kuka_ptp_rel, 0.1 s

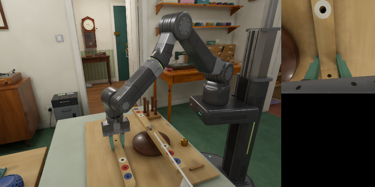R joints -31 64 62 0 54 -73, 633 266 27, 0 0 -100, 97 25 0, 33. Torso joints 451. Base. Camera 569 852 470, -7 -94 -33, -100 8 -3

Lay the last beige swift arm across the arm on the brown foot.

PTP_REL {A1 0.07, A2 -1.27, A3 0.18, A4 0.00, A5 1.08, A6 -0.07}
GRIP(0.1)
